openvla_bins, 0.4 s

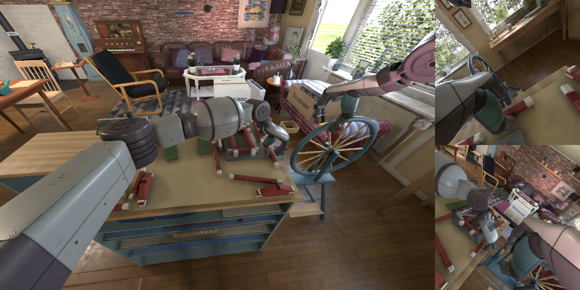R 369 -78 506, 0 74 67, -28 -64 71, 30, tips 21 33 153, 29 83 154, 5 83 154. L 268 35 726, 0 74 67, -100 6 -7, 30, tips 22 -33 153, 30 -83 155, 6 -83 155. Base. Head -6 42. Camera 1415, 0 -74 -67

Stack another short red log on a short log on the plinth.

128 128 128 128 128 128 65 128 128 128 128 128 128 128 128 128 128 133 133 128 128 128 66 128 128 128 128 128 128 128 128 128 128 128 128 128 128
